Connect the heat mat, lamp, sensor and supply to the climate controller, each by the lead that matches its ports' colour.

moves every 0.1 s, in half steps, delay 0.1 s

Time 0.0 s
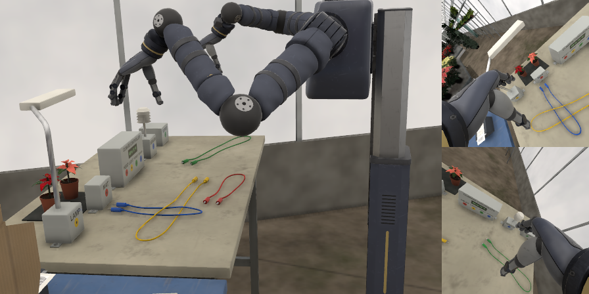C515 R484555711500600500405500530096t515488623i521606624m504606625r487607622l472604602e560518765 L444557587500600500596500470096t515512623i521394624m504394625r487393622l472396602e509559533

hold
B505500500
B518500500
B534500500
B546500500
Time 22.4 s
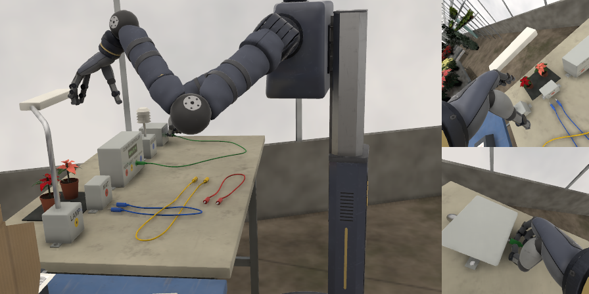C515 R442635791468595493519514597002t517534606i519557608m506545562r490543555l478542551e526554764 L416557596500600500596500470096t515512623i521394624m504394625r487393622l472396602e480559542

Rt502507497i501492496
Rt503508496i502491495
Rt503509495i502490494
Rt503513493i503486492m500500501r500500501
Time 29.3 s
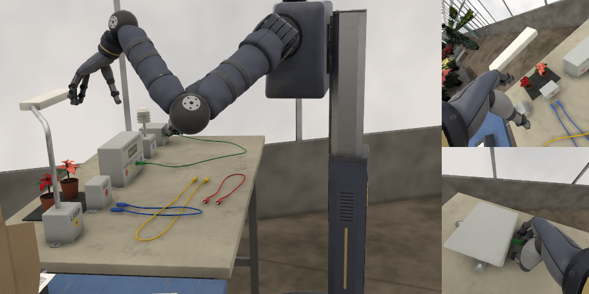C515 R439635791455589496519514597000t514537604i519557608m506545563r490543556l478542551e529554765 L415557596500600500596500471096t515512623i521394624m504394625r487393622l472396602e480559542

R494498501500506500500 L503500500
R486498501500510500500
R479496500499508502500 L501500498
R474496499
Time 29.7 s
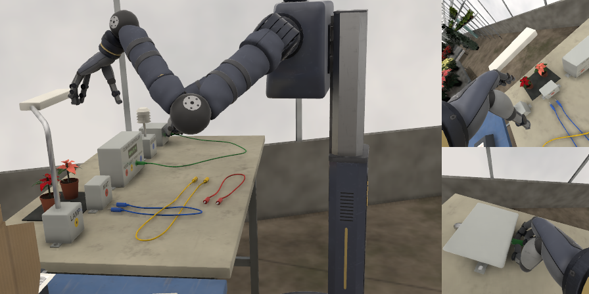C515 R439635791455589498524514596000t512537603i519557607m506545563r490543556l478542551e527555764 L416557596500600500595500470096t515512623i521394624m504394625r487393622l472396602e480559542

R472496500
R472496500 L496502499
R477496499
R483496499
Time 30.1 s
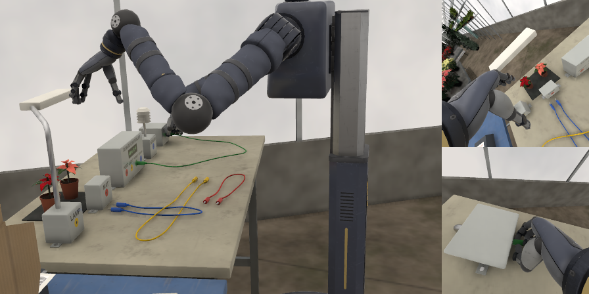C515 R438635792455589499525514596000t511538603i519557607m506545563r490543556l478542551e526556762 L416557595500600500595500470096t515512623i521394624m504394625r487393622l472396602e480559542

R487498500
R490498499
R490498499
R490498499500498500500 L496502502
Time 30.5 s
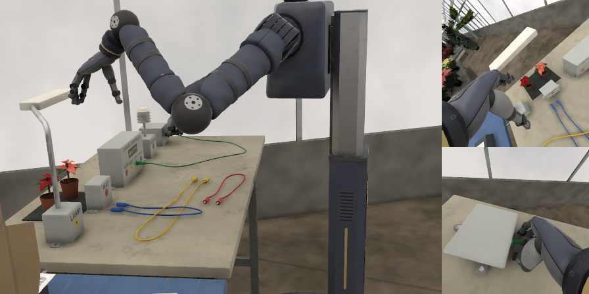C515 R439635791455589498525514596000t512538603i519557607m506545563r490543556l478542551e527555763 L416557595500600500596500470096t515512623i521394624m504394625r487393622l472396602e480559541

R490498499 L496502505
hold
Rt507517491i504481488
R490496499t502506497i501493496
R493498499t500499500i500500501
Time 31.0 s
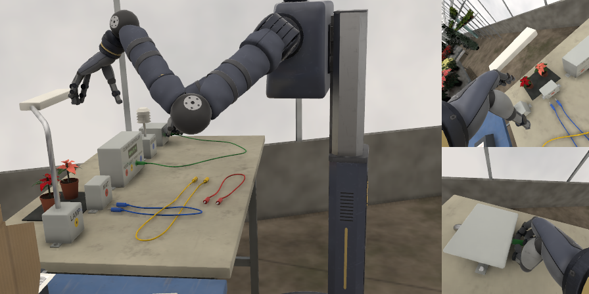C515 R439635791455589499525514596000t512538603i519557607m506545563r490543556l478542551e527555763 L416557596500600500596500470096t515512623i521394624m504394625r487393622l472396602e480559542

Rt500498500i500501499
Rt501496501i500502499
R497500500t501495501i500503499 L498500499
R504498498t503491503i499508500m500499505r500498503l501498502e502492507
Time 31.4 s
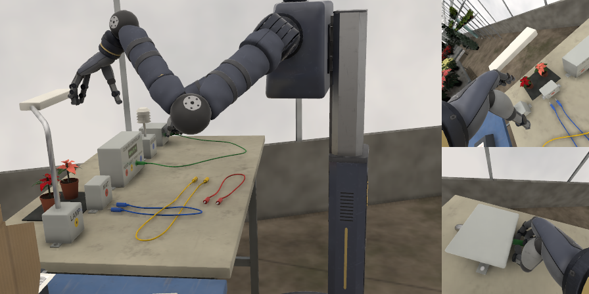C515 R438635791454589498524514596002t511535604i518559608m506545563r490543556l478542551e527555763 L415557596500600500596500470096t515512623i521394624m504394625r487393622l472396602e480559542

R517490496t504492502i499507500m500499506r500497504l501497503
R532478496t504496501r500498506l500499504
R549460494500498500500t503500500i500501500m500500506l500499503
R563448490503496500500t502501500m500500505r500500502
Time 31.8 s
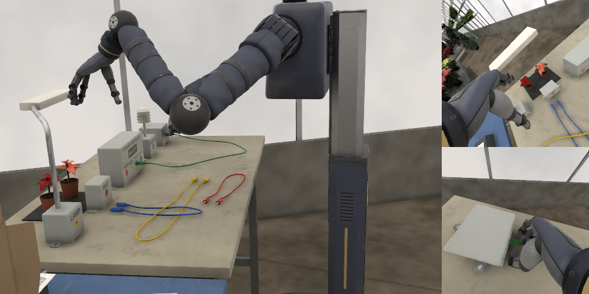C515 R441633791455589498524514596014t515526606i517567608m506544568r490540560l479539554e530553767 L415557595500600500596500470096t515512623i521394624m504394625r487393622l472396602e480559542

R571436489506488499500m500499505r500500502l500500502
R574432489508478499500r500500502l500500502
R571432489513470497500r500500502e589446537
R567440488514466499500r500500502l501500502
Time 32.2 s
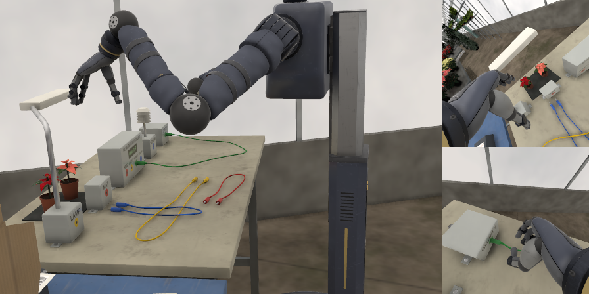C515 R456620789455589498516510598013t517527606i517567608m506543574r490540563l478539557e547545776 L415557596500600500596500470096t515512623i521394624m504394625r487393622l472396602e480559542

R555452491511470499500r500500502
R541466495508478499500l501500502
R520480498506488499500l500500501
hold
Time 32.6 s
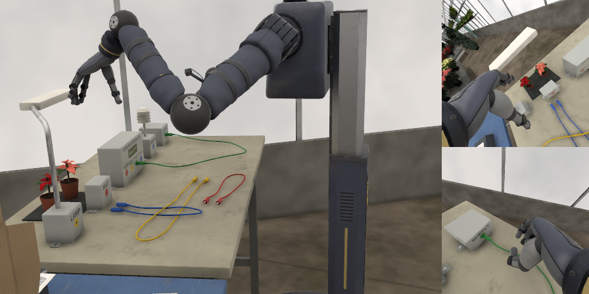C515 R468609787456590497495501600013t517527606i517567608m506543574r490540566l479539559e563536781 L415557596500600500596500470096t515512623i521394624m504394625r487393622l472396602e480559542

R498500499
hold
B499500499
B495500490
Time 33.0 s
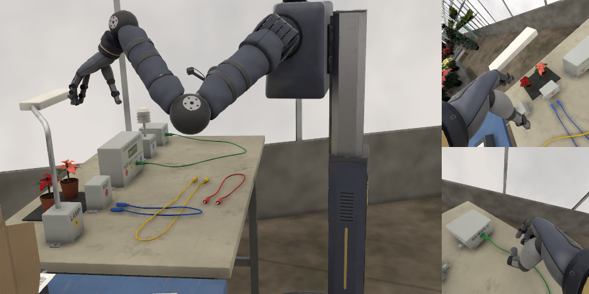C515 R468608787456590497493500600013t517527606i517567608m506543574r490540566l478539559e564536781 L415557596500600500596500470096t515512623i521394624m504394625r487393622l472396602e480559542

B489500472
R506500502 L503498503 B482501453
L506496505 B476501441
R510498503 B474501438
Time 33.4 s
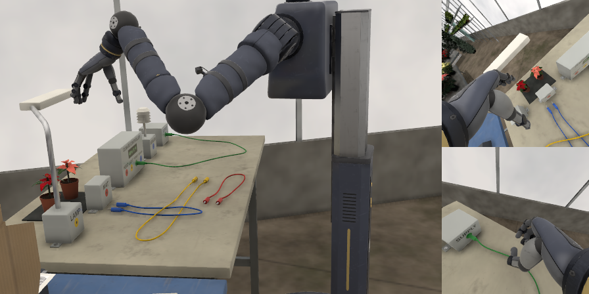C515 R482609792457590500501500600013t517527606i517567608m506543574r490540566l479539559e578536780 L416558605501600500593499464096t515512623i521394624m504394625r487393622l472396602e477559547

L504498501 B476501442
B481501452
L494504498 B487500470
R491502498 L493504496
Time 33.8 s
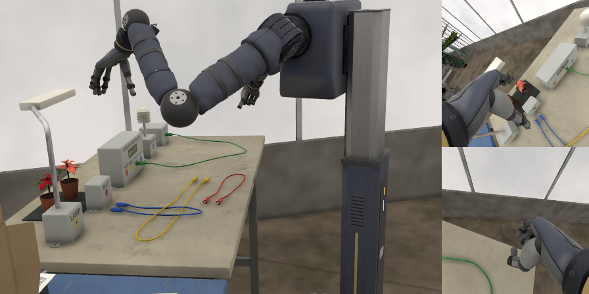C515 R521608801457590508518500598013t517527606i517567608m506543574r490540566l479539559e611536772 L423557628500600500586500448096t515512623i521394624m504394625r487393622l472396602e471559560

R490502499 L495502496
hold
hold
hold
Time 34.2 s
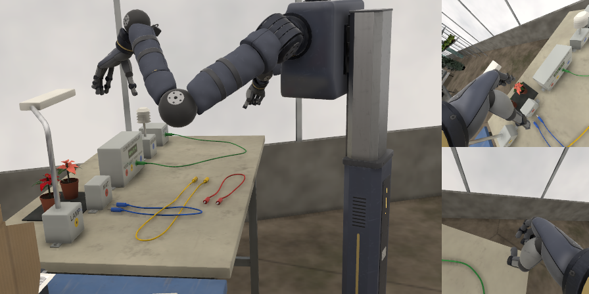C515 R523609801457590508519500598013t517527606i517567608m506543574r490540566l479539559e614536771 L423557630500600500585500447096t515512623i521394624m504394625r487393622l472396602e471559561

L503498500
hold
R500500500
hold
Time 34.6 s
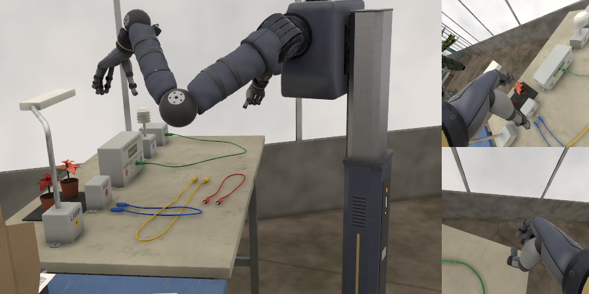C515 R524608801457590508519500598013t517527606i517567608m506543574r490540566l479539559e614536771 L423557630500600500585500447096t515512623i521394624m504394625r487393622l472396602e472559561

hold
hold
Lm500503500
Li498500500m500520498r500513502l500503502
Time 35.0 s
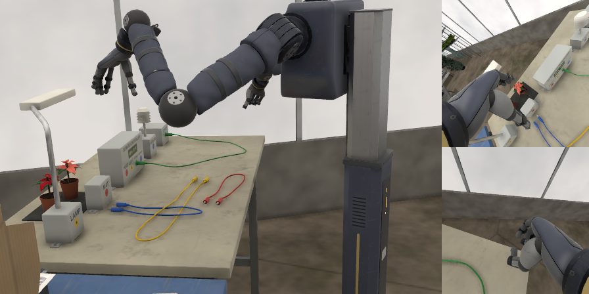C515 R524608801457590508519500598013t517527606i517567608m506543574r490540566l479539559e614536771 L423557630500600500585500447096t515512623i521394624m504394625r487393622l472396602e472559561

Li496500500m500547483r501546492l502524507
Li495500500m502556459r502561468l506556494
Lm502540454r502550450l507561465
Li498500500m502516467r501521456l504539454
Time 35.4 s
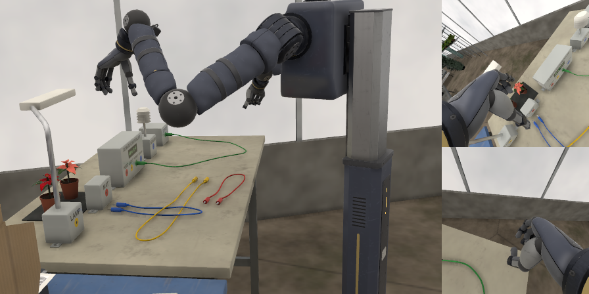C515 R524608801457590508519500598013t517527606i517567608m506543574r490540566l479539559e614536771 L423557630500600500585500447080t515512623i517394624m504440608r488438613l474423609e472559561

Lr501505475l502510464
Lm500500496l500500488
Lt500499500i500502500r501500496l501499494
L510514503501494498500t500490501i500510501m500500499
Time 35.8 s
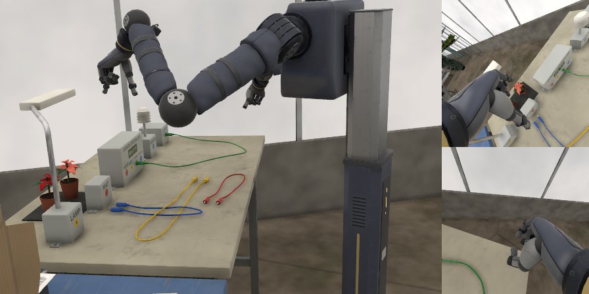C515 R524608801457590508519500598013t517527606i517567608m506543574r490540566l479539559e614536771 L423557630500600500585500447072t515512623i516395624m506456575r490460568l478462562e472559561

L522532508504488498500t500487501i500512501
L537554515507480498500t500486499i499515494
L547572518509474495500t500488493i500514488
L556586521511470493500t500487486i501514483
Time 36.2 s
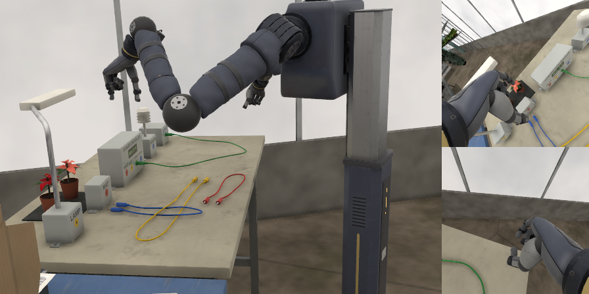C515 R524608801457590508519500598013t517527606i517567608m506543574r490540566l479539559e614536771 L427564632501600503589500454052t515499624i515409624m506456574r490460566l479461559e475563560

L559590523511468496500t500489484i501511488
L562592526513466497500t501488488i501510494
L562592526513466497500t501488494i501510499
L562594526513466497500t501490498i500505500
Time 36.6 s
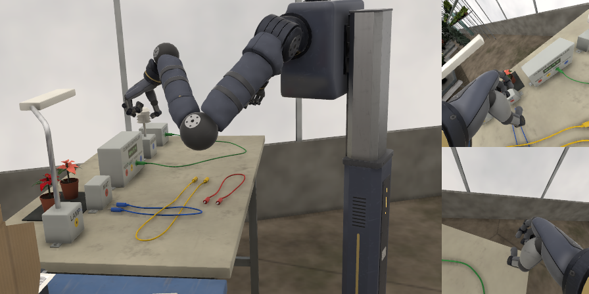C515 R524608801457590508519500598013t517527606i517567608m506543574r490540566l479539559e614536771 L440583637503599512597500476028t516484608i516426608m506456574r490460566l479461559e485575559

L562594526513466497500t501497500i501505500
L562592526511466499500
L560592524513466500500i500502500
L562592526512468502500t500498500
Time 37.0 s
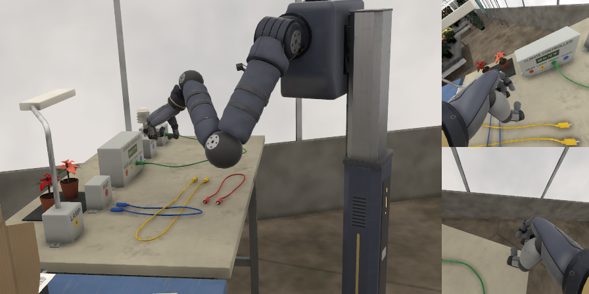C515 R524608801457590508519500598013t517527606i517567608m506543574r490540566l479539559e614536771 L453602643500598521600500501017t517476606i517433608m506456574r490460566l479461559e500588562

L563592524512468502500t500497500
L563588524509472502500t499500500i500502500e578532519
L562580526509478502500t500497498i501505498m500500498r500500498l500500499e568524518
L555564525506486502500t500500499i500501500m501500500r500500499l500500501e557518516
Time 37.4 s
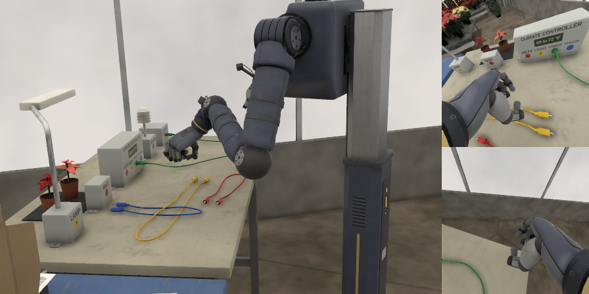C515 R524608801457590508519500598013t517527606i517567608m506543574r490540566l479539559e614536771 L466622649493596529597500524015t517475607i517433608m506456574r490460566l479461559e518597566

L544548519502492501500t501499500i500499500m500500501e544512513
L528528510502496501500t500499501m500500501r500500501l500500501e525506508
Lt500499501
L502502501
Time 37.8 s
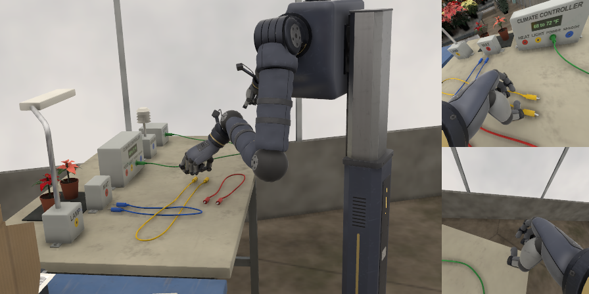C515 R524608801457590508519500598013t517527606i517567608m506543574r490540566l479539559e614536771 L475632653490595531595500531013t517473606i518434608m506456574r490460566l479461560e528600569

hold
hold
L494510513
L486524533
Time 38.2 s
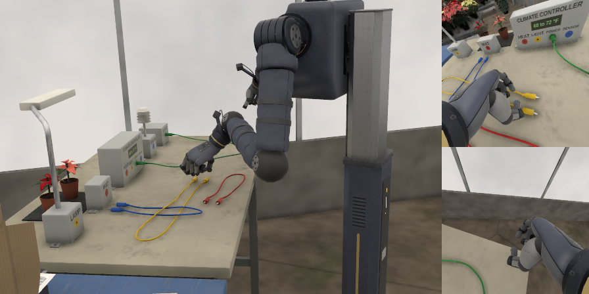C515 R524608801457590508519500598013t517527606i517567608m506543574r490540566l479539559e614536771 L476633653490594531595500531013t517473607i518434608m506456574r490460566l479461560e528600569

L484534538
L487538531
L492534516
L498526506
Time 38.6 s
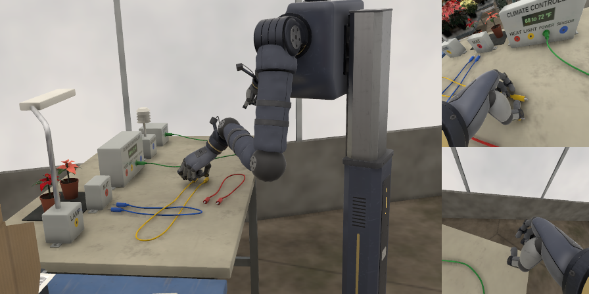C515 R524609801457590508519500598013t517527606i517567608m506543574r490540566l479539559e614536771 L473640661490594531595500531013t517473607i518434608m506456574r490460566l479461560e527602576

L503518497
L504516495498500499500
hold
Lt496501500
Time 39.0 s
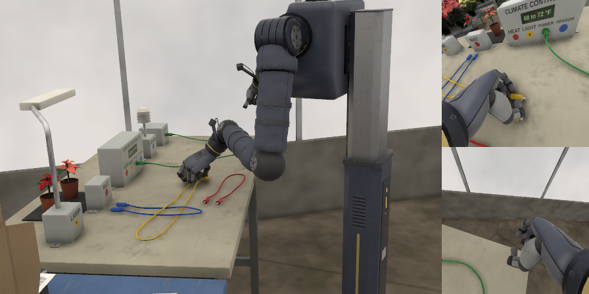C515 R524608801457590508519500598013t517527606i517567608m506543574r490540566l479539559e614536771 L472641661491594532595499531012t521472606i518434608m506456574r490460566l479461560e527602577

Lt495501501
Lt494502501
L503512497
L504500495t493502501
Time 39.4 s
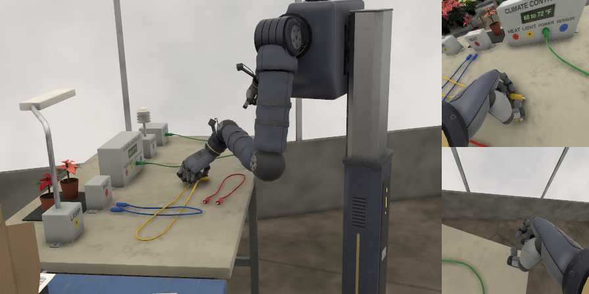C515 R524608801457590508519500598013t517527606i517567608m506543574r490540566l479539559e614536771 L472641661491594532595499531012t520472606i518434608m506456574r490460566l479461560e527602577

L505486494e495498493
L507472485t495501500e496494483
L509460471t499500500
L512464463t503499500
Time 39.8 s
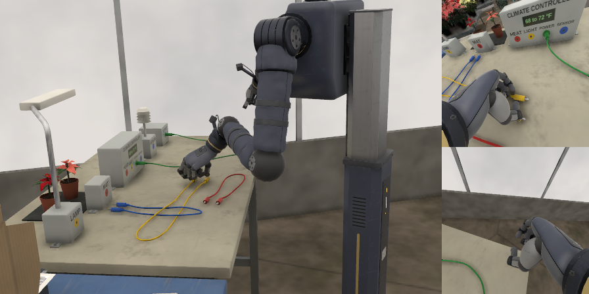C515 R523608801457590508519500598013t517527606i517567608m506543574r490540566l479539559e614536771 L473637659490595531595499531014t513474607i518434608m506456574r490460566l479461560e526602576

L513476466
L508486478t503499500
hold
L501500498
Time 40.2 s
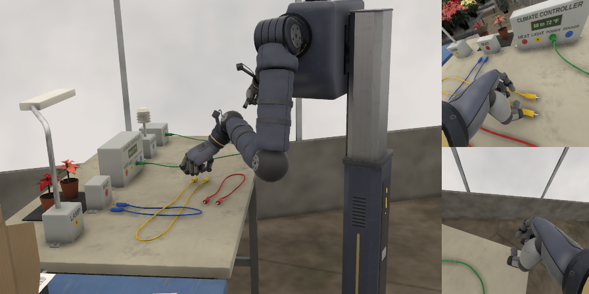C515 R524608801457590508519500598013t517527606i517567608m506543574r490540566l479539559e614536771 L475632653490594531595500531013t517473607i518434608m506456574r490460566l479461560e528600569

hold
hold
L493510515500498500500
L486526535
L485536540500498500500
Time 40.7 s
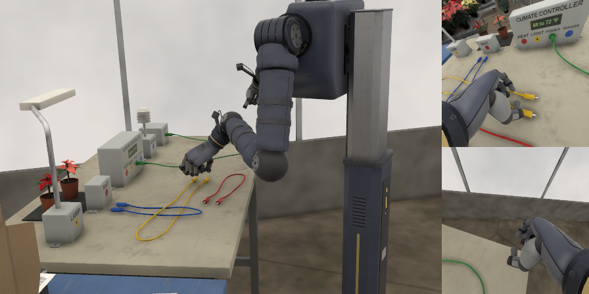C515 R524608801457590508519500598013t517527606i517567608m506543574r490540566l479539559e614536771 L474634655490594531595500532012t517473607i518434608m506456574r490460566l479461560e528600570

L490538531500498500500
L494532516
L499526504e496502505
L500518500e496500499
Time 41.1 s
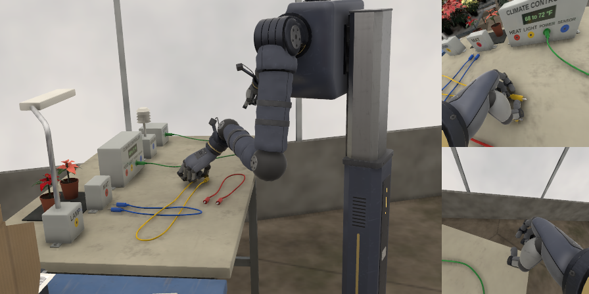C515 R524608801457590508519500598013t517527606i517567608m506543574r490540566l479539559e614536771 L472641661489594531594500533012t518472606i518434608m506456574r490460566l479461560e528602577

Lt498501500e498500499
hold
hold
Lt499499501i500501501
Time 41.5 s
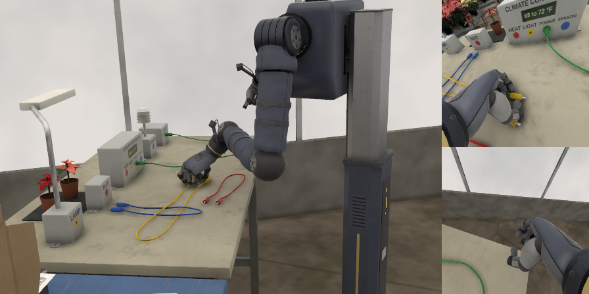C515 R524608801457590508519500598013t517527606i517567608m506543574r490540566l479539559e614536771 L472643661490594531594500533012t518472606i518434607m506456574r490460566l479461560e527602577

L501504498t500496501i501504501
hold
Lt500496500i500505500
L498504499i500505500
L498502499t499497500i500505500
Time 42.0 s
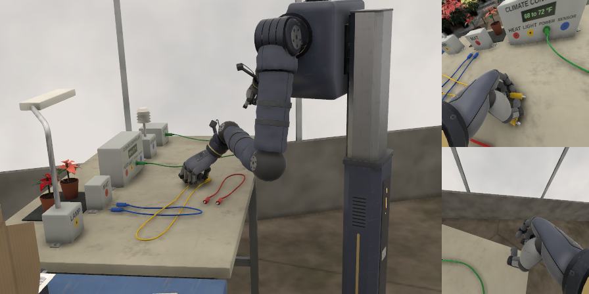C515 R524608801457590508519500598013t517527606i517567608m506543574r490540566l479539559e614536771 L473642661489594531595500533007t518469606i518438608m506456574r490460566l479461560e527602577

Lt499502500i500505500
L501498498t500500499i500502499l500500499
L500482497t500495497i501505497m500500498r500500498l500500498
L497462495500498500500t501488494i502508494m500500497r500500497l501500497
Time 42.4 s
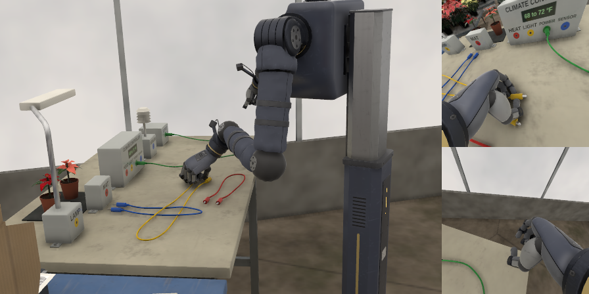C515 R524608801457590508519500598013t517527606i517567608m506543574r490540566l479539559e614536771 L473642661490595531595500533005t518469606i518442608m506457574r490460566l479461560e527602577

L490444481500492500500t501492497i501506497m500500497
L482436462500488500500t501496499i501504499m500500497r500500497l501499497e491496489
L470446436500480497500t500496499m500500497r500500497e491490474
L458464413501474496500m500500497l501500498e495488462
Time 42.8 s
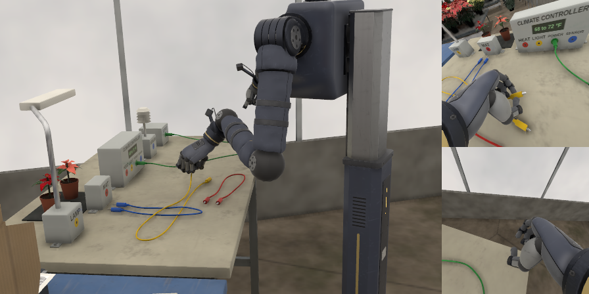C515 R524608801457590508519500598013t517527606i517567608m506543574r490540566l479539559e614536771 L470630655488594530592500539002t518466606i519443607m506456570r491460562l479461556e526602576

L454482402503470497500m500500497r500500497l500500498e502486454
L452494398503468497500t500495498i500506498m500500497l500500498e506486453
L452498398503468497500m500500497r499500497l500500498e506484455
L454498399503468497500i501506497m500500497l500499498e505484460
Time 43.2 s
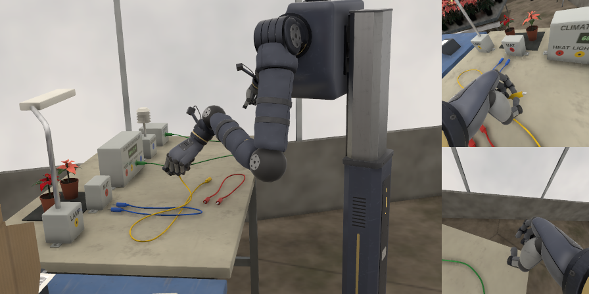C515 R524608801457590508519500598013t517527606i517567608m506543574r490540566l479539559e614536771 L460627634484594529581496558001t518466606i518443608m506456566r491460559l479460554e526599567

L454498399500468497500e504484464
L452500398500468497500m500499498r500499499e504484467
L452500398503470497500e502484470
L454500399504470498500m500499499r500499499l500499499e502486473
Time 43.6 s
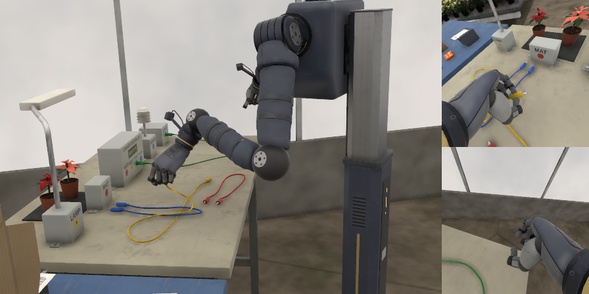C515 R524608801457590508519500598013t517527606i517567608m506543574r490540566l479539559e614536771 L450627613480594526565493575002t518466606i519443608m506456563r490459557l479459552e527595559

L454500399501468498500e498488477
L454498399501468498500e493490484
L451498399504468498500r500498499e490490487
L451500399504468498500e488490490
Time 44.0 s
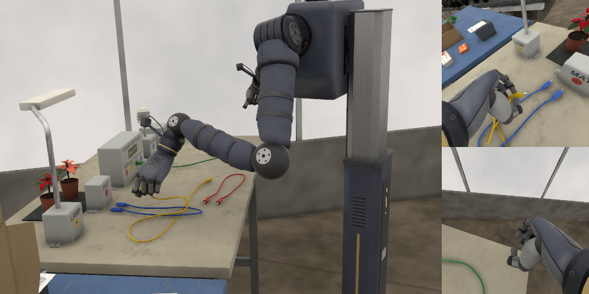C515 R524608801457590508519500598013t517527606i517567608m506543574r490540566l479539559e614536771 L439626591476594524546490588002t518466606i519443608m506455563r490459557l478459551e527593554

L451502399501470498500e481492492
L451504402501470498500t501493497i501507497e475494495
L447512411503472500500t501494497i501506497e469494500
L445518423503476500500t500493497i501508496e463494503
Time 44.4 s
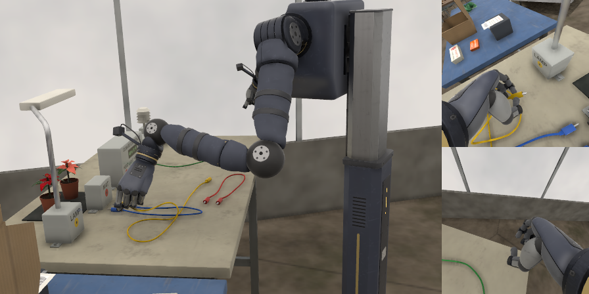C515 R524608801457590508519500598013t517527606i517567608m506543574r490540566l479539559e614536771 L429627570472594520525487596002t518466606i519443608m506455563r490457556l478458551e523591552

L450526448500484500500t500494497i501506496e464496509
L461528472500492500500t500493497i501507496
L478518489t501491496i502508496
Lt501490495i502509495
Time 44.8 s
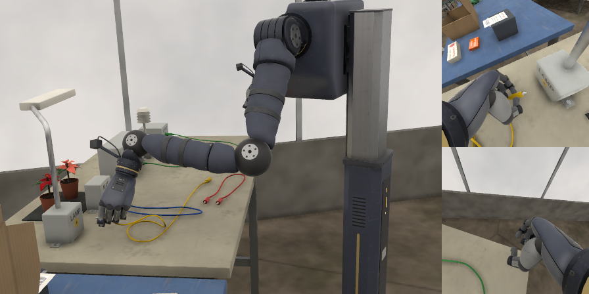C515 R523608801457590508519500598013t517527606i517567608m506543574r490540566l479539559e614536771 L419633560470594519516485598002t518466606i519444608m506455563r490457556l478458551e516590553

Lt500491496i501508496
Lt500495497i500505497
hold
hold
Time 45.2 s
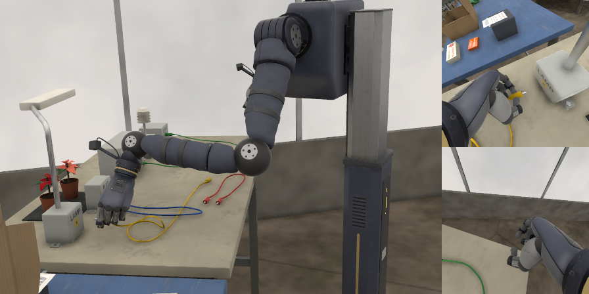C515 R524608801457590508519500598013t517527606i517567608m506543574r490540566l479539559e614536771 L419633559470594518516486598002t518466606i518443608m506455563r490457556l478458551e515590554

Lt500495498
L496500502500496500500
L482504503500484497500
L468508504498478496500
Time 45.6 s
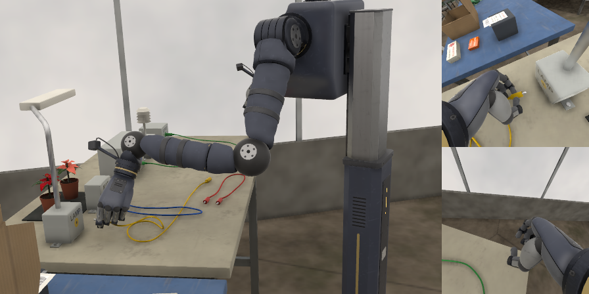C515 R524608801457590508519500598013t517527606i517567608m506543574r490540566l479539559e614536771 L418633560470594518513486598002t518466606i518443608m506455563r490457556l478458551e515590554

L462508508500484497500
L465504507
L471500504
L477498502
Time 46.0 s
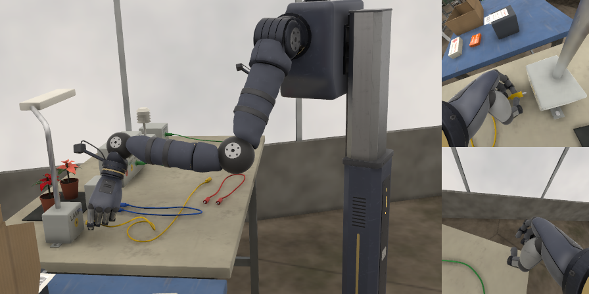C515 R523609801457590508519500598013t517527606i517567608m506543574r490540566l479539559e614536771 L410634561470594515504486599002t518466606i518443608m506455563r490457556l478458551e506590561

L480498502
L482500503
L486500504
L490500502
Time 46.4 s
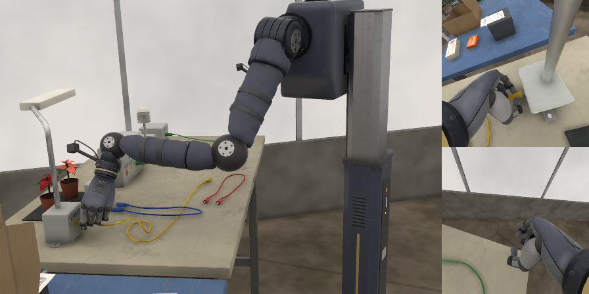C515 R524608801457590508519500598013t517527606i517567608m506543574r490540566l479539559e614536771 L406634561470594514504486599002t518466606i518443608m506455563r490457556l478458551e502589563

L492498504t501493497i501507497
Lt502492496i502509496
Lt502491496i502510495
Lt502489495i502511494
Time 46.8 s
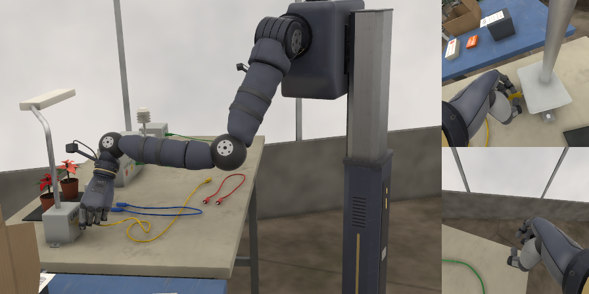C515 R524608801457590508519500598013t517527606i517567608m506543574r490540566l479539559e614536771 L406634561470594514504486599001t517466606i519444608m506455563r490457556l478458551e501589563

Lt503485492i503514491
L490500502500502500500t504477485i505521484m500500501r500500501
L485498503500504500500t505474482i506524481
L479496503r499500500
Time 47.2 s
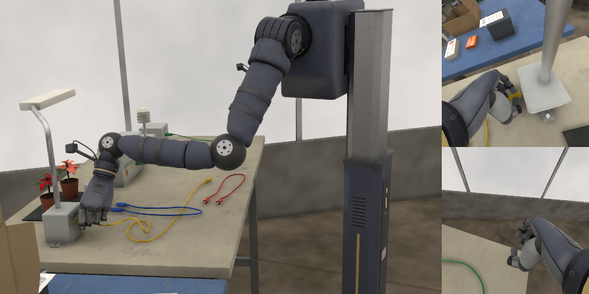C515 R524608801457590508519500598013t517527606i517567608m506543574r490540566l479539559e614536771 L405634562470594515504486599000t517465606i519444608m506455563r490457556l478458551e500589563

L475496505m500500499
L468496507
L464496509t505475482
L471496507
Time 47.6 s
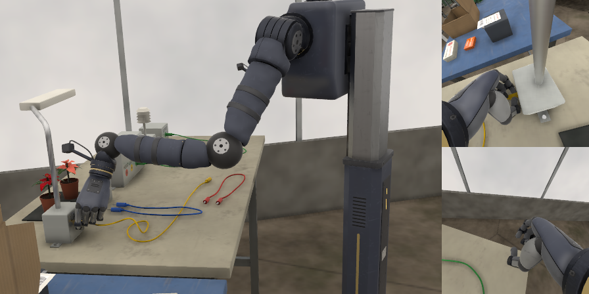C515 R524608801457590508519500598013t517527606i517567608m506543574r490540566l479539559e614536771 L403634562471595514505486599000t514464605i519443608m506455563r489457556l478459551e498588565

L476498506
L486500501499500510500
L494500501502500517500
L501502498502498520500e533510483
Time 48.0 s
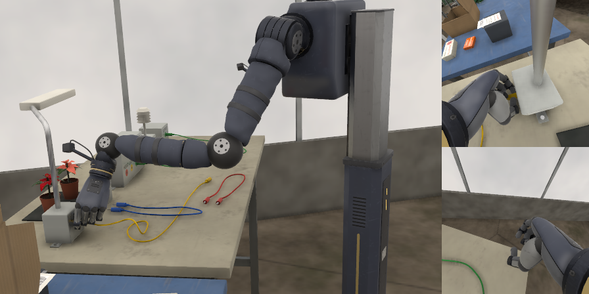C515 R524608801457590508519500598013t517527606i517567608m506543574r490540566l479539559e614536771 L403634562467593514505487599000t512463605i518443608m506455563r489457556l478459551e498588565

L504502498500498518500
L503502500501500511500
hold
R497500500 L501500498t507479486i505522484r500499499l500499499
